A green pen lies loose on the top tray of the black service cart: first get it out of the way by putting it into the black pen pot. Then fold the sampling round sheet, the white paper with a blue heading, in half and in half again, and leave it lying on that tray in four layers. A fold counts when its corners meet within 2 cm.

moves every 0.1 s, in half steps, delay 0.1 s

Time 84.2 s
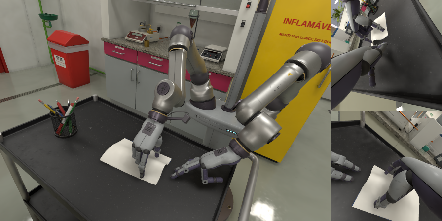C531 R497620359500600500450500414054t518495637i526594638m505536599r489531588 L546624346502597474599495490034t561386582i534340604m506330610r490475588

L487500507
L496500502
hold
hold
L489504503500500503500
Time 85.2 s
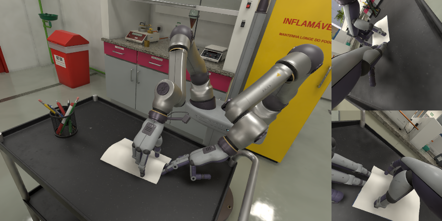C531 R497620359501600500450500414053t518495637i526594638m506536599r489531588 L537625350498597475600499490034t561386582i534340604m506330610r490475588

L475500512
L478500509
L486500506
hold
hold
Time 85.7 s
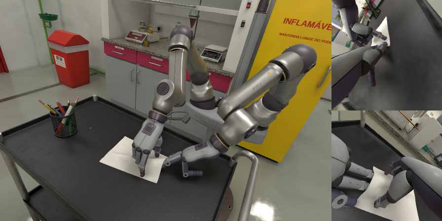C531 R497620359501600500450500414053t518495637i526593638m506536599r489531588 L533625352498597475600499491034t561386582i534340604m505330611r490475588

hold
Ri500503501
hold
Ri500504501
Ri500505501
Ri500506501
Ri501507500
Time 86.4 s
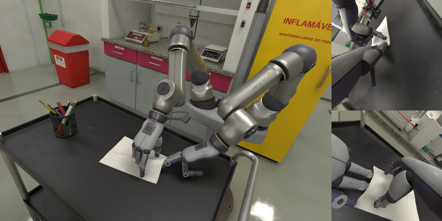C531 R497619359500600499450499414055t518495637i527596640m505536599r489531588 L533625352499597476600499491034t561386582i534340604m505331611r490475588

Ri501508500
Ri501508500
Ri501507500
Ri501508499
Ri501508498
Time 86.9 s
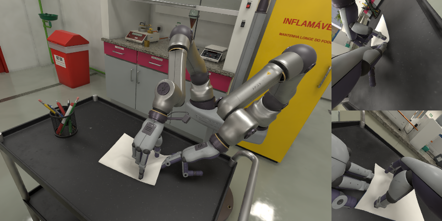C531 R497619359500600499450499414059t518495637i527604640m505536599r489531588 L533625352499597475600499491034t561386582i534340604m505331611r490475588

hold
hold
hold
hold
Ri500501500
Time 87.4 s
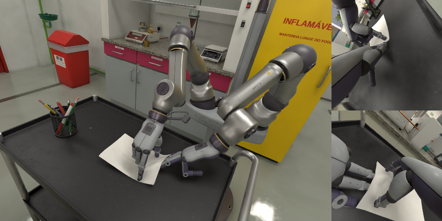C531 R497620359501600500450500413061t518496637i528610638m505536599r489531588 L533625352498597475600499490034t561386582i534340604m506331611r490475588

hold
R500498497
R500482500
R494466500497500497500
R485456505494500489500
R476466510491500480500
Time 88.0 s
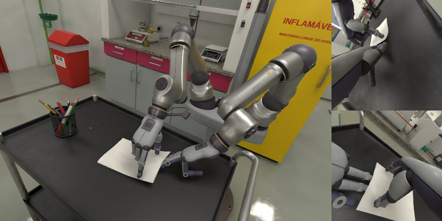C531 R496614359504600498450501413061t519496637i528611638m505536599r489531588 L533625352498597475600499490034t561386582i534340604m505330611r490475588

R469486515489500473500
R468500516489500473500
R483502509493500485500
hold
hold
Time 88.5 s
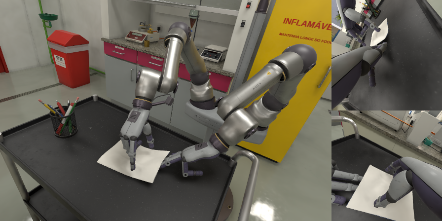C531 R491612361521597491450502413061t519496637i528611638m505536599r489531588 L533625352498597475600499490034t561386582i534340604m506330611r490475588

R486504506496500490500
R475506512491500478500
R469508515487500471500
R469508515485498469500
R466508515487498468500
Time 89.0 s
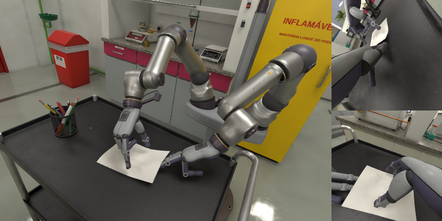C531 R485613364542589481451505413061t519496637i528611638m505536599r489531588 L533625352498597475600499490034t561386582i534340604m505330611r490475588

R469506515487498468500
R480504509491498480500
R494502503496500493500
hold
hold
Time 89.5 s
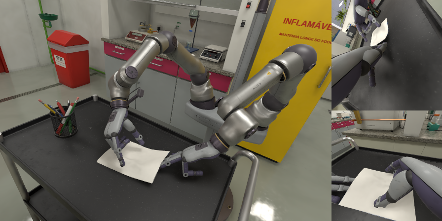C531 R482614366552582476452506413061t519496637i528611638m506536599r489531588 L533625352498597475600499490034t561386582i534340604m506330611r490475588

hold
R493518504500498500500
R487534507500496500500
R490538504
R499532501500498500500
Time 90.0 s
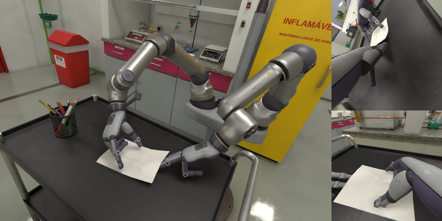C531 R480620367553582477454506412061t519496637i528611638m506536599r489531588 L533625352498597475600499490034t561386582i534340604m505330611r490475588

R500520500
hold
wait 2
Ri500499501
Ri500498501 L499498501
L492488506499498499500
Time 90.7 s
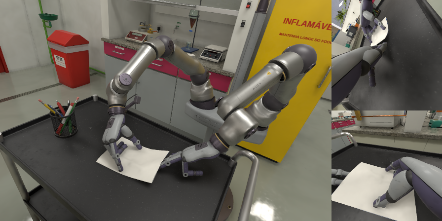C531 R480621367553582477454505411062t520495637i528610639m505536599r489531588 L533625352498597475600499490034t561386582i534340604m505330611r490475588

Ri500499500 L483478509498498496500
R501506501i500501500 L480474509
Ri500504499 L480472509498500496500
Ri501506498 L482470507497500494500
Ri501507497 L480468506497500494500
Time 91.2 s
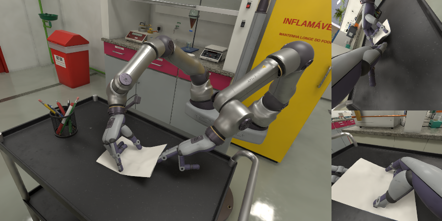C531 R480621367553582477454505411063t521495637i528613638m505536599r489531588 L528619354502597474600496491034t561386582i534340604m505330611r490475588

Ri500504499 L482470505497498494500
Ri500499500 L479472508497500494500
Ri500497501 L476472508497500494500
Ri500495502 L475474509496500493500
Ri499494502 L475476509497500492500
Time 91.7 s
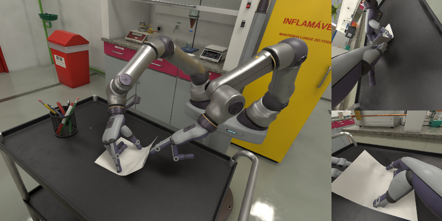C531 R480621367553582477454506411064t521495637i529616637m506536599r489531588 L522610356508595471599489492034t561386582i534340604m505330611r490475588

L478480506498500493500
Ri500497501 L489490503
Ri500499500
L500500500
Ri500498500
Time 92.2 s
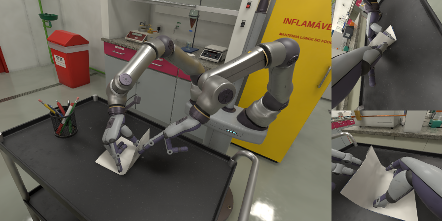C531 R480621367553582477454505411064t521495637i528614637m506536599r489531588 L519607357511595470599486492034t561386582i534340604m506330611r490475588

Ri500497501 L499504499
L500514494
L501524490499500499500
L503526489
L500524492499500499500
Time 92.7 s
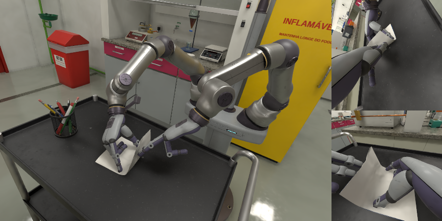C531 R480621367553582477454505411063t521495637i528614638m506536599r489531588 L519611356512595470599485492034t561386582i534340604m505330611r490475588

L490514499498500496500
L479502505498500496500
L476492508498500496500
L479492508498500496500
L486494506
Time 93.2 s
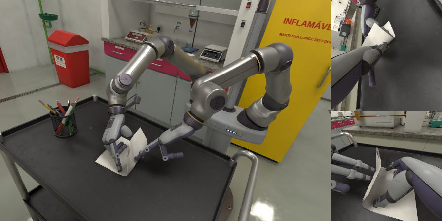C531 R480621367553582477454505411063t521495637i528614638m506536599r489531588 L516612356515594469598482493034t561386582i534340604m506330611r490475588

hold
hold
L518506493
L536510485500500503500
L539514485503500506500
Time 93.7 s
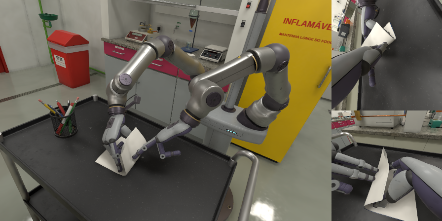C531 R480621367553582477454505411063t521495637i528613638m505536599r489531588 L517613355515594468598482493034t561386582i534340604m505330611r490475588

L531520488503500506500
L515530493
L497536503501500501500
L478524512501500501500
Ri500497501 L466506515
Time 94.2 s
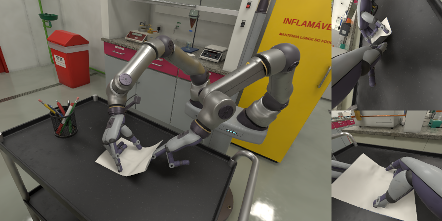C531 R480621367553582477454505411063t521495637i528613638m505536599r489531588 L521620354512595470599485492034t561386582i534340604m505330611r490475588

L464494515499500499500
L471490513
Ri500499500 L483492509
Ri500502499
Ri500501499
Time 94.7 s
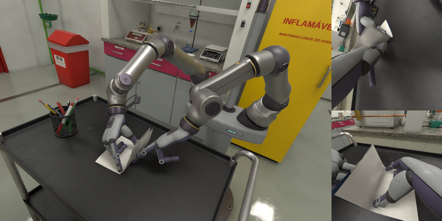C531 R480621367553582477454505411063t521495637i528614637m505536599r489531588 L514618357512595470599485493034t561386582i534340604m506330611r490475588

Ri500498501
hold
Ri500497501
Ri500499500
Ri500504499
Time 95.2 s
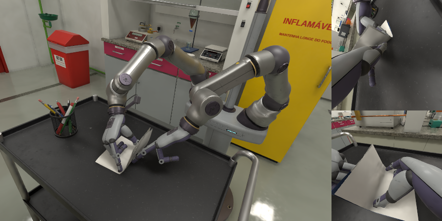C531 R480621367553582477454505411063t521495637i528613638m506536599r489531588 L514618357512595470599485492034t561386582i534340604m505330611r490475588

Ri500498500 L497498500499500499500
L492492503500500497500
L486486506498502496500
Ri500497501 L485482507498500496500
L485482507498500496500
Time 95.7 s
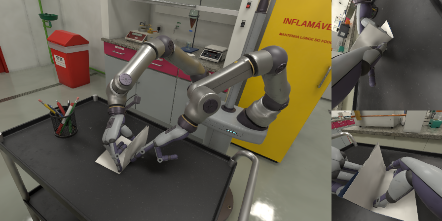C531 R480621367553582477454505411063t521495637i528614637m506536599r489531588 L512616358514594469598482492034t561386582i534340605m505330611r490475588

L485484507498500496500
L486486506498500496500
L492490503
hold
hold
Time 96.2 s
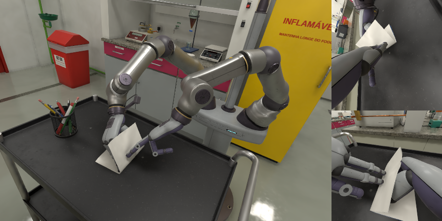C531 R480621367553582477454505411063t521495637i528613637m505536599r489531588 L509613359517593468598480493034t561386582i534340605m506331611r490475588

L503498500
L518490495500500503500
L534480491502500507500
L544482486503500508500
L546490486504500507500
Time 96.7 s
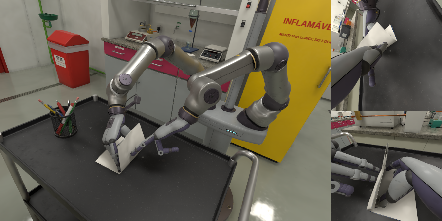C531 R480621367553582477454505411063t521495637i528613638m505536599r489531588 L516610358513594469598484492034t561386582i534340604m506330611r490475588

L545496485504500507500
L538498489503500506500
L524500492
hold
hold
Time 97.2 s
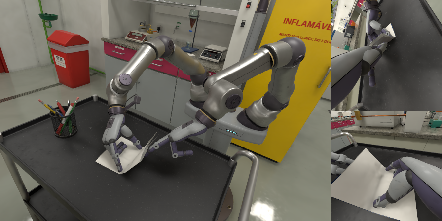C531 R480621367553582477454505411063t521495637i528613638m505536599r489531588 L524609355509595471599488492034t561386582i534340604m505330611r490475588

hold
R497490503
R487476507
R473470513502500504500
R459474519503500506500
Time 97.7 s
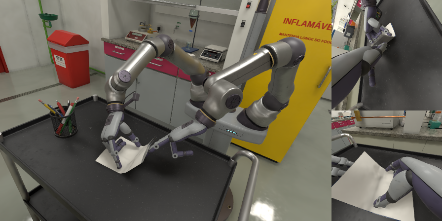C531 R477617368552582478454505411062t519495637i528611638m506536599r489531588 L523609355510595471599487492034t561386582i534340604m505330611r490475588

R450482524503500506500
R464494515502500504500
R487500505
R500500500
R500500500
R497500500
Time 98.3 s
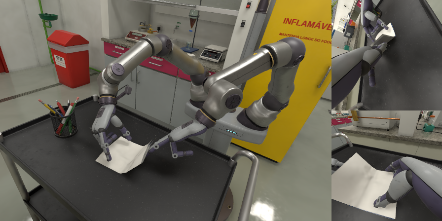C531 R470615371550584479454505411062t519495637i528611638m506536599r489531588 L523609355510595471599487492034t561386582i534340604m506330611r490475588

R486498506501500501500
R475496515503500506500
R465496519503502506500
R465496516502502504500
R480498509502500504500
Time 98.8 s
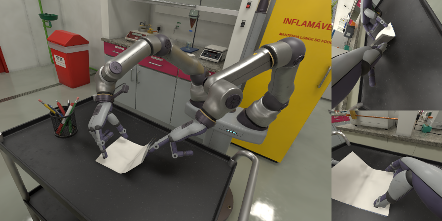C531 R463614375547586480453505412062t519495637i528611638m506536599r489531588 L523609355510595471599487492034t561386582i534340604m505330611r490475588

R496498502
R500500500500500500500
hold
R497504500
R492518500500498500500
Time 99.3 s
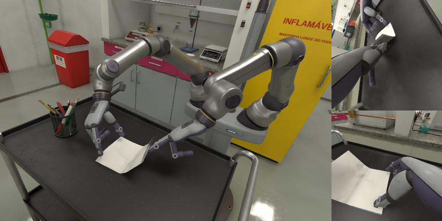C531 R462614375546587480453505412062t519495637i528611638m506536599r489531588 L523609355510595471599487492034t561386582i534340604m506330611r490475588

R489532500500496500500
R494534500
R499526501
R500514500
hold
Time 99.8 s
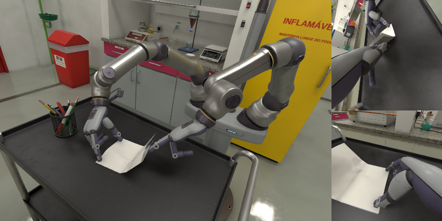C531 R460621375546587481455505411062t520495637i528611638m505536599r489531588 L523609355510595471599487492034t561386582i534340604m506330611r490475588

hold
hold
R500506500
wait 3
R500508500
hold
L493496504499500499500
L482488510498498496500
L471482516498498493500
L466480518497498492500
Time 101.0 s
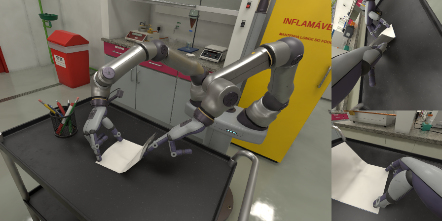C531 R460621375546586481455504411063t520494637i528611638m505536599r489531588 L521607357512595470599485493034t561386582i534340604m505330611r490475588

L464484518496498490500
L462486516496498490500
L459492517496500490500
L459496517494500489500
L459500517494500489500
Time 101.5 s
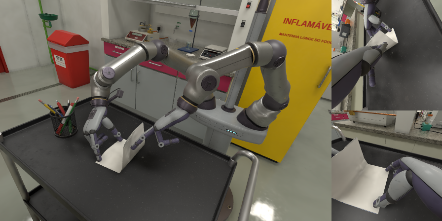C531 R460621375546586481455504411063t520494637i528611638m505536599r489531588 L510603362522591466597475495034t561386582i534340604m506330611r490475588

L461504515496502490500
L472506509497502492500
L487502505498500496500
hold
L500500500
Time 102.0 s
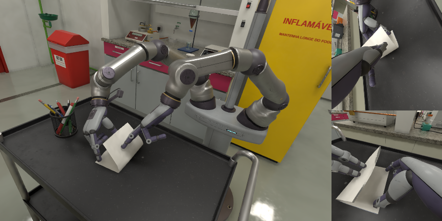C531 R460621375546586481455504411063t520494637i528611638m506536599r489531588 L504604364527589464595469496034t561386582i534340604m506330611r490475588

hold
L494504503
L483512506498500496500
L478518509
L478522509498500496500
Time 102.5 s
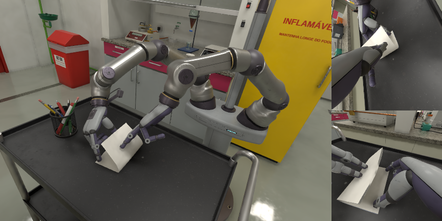C531 R460621375546586481455504411063t520494637i528611638m506536599r489531588 L502606365529588463594467496034t561386582i534340604m505330611r490475588

L482520507498500496500
L485524507498500496500
L492516503497500497500
L496508502
hold
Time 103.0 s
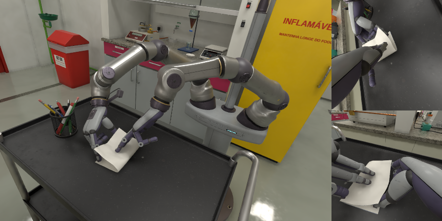C531 R460621375546586481455504411063t520494637i528611638m506536599r489531588 L499610367532587462593465496034t561386582i534340604m506330611r490475588

hold
hold
L506502497
L511508494
L511512494
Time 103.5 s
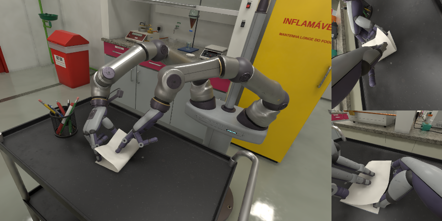C531 R460621375546586481455504411063t520494637i528611638m505536599r489531588 L500611366531587462593465496034t561386582i534340604m505330611r490475588

L507514498
L503510500
R501506501501500501500 L501504499
R494498503506500508500
R486490506509500517500
